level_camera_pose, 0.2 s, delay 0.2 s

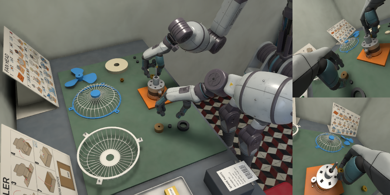R 14 735 957, -2 99 -12, -96 2 27, 6, tips 21 39 153, 25 75 154, 9 55 79. L 87 741 710, -21 98 4, 96 21 -17, 44, tips 21 -26 153, 34 -90 154, 9 -90 154. Base. Camera 844, -1 68 73, 100 2 0
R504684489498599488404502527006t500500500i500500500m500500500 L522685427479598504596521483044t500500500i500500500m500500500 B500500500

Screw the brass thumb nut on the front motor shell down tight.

R504683489499599488404502527000t505522493i502481493m500501499 L522685427480598504596521483044
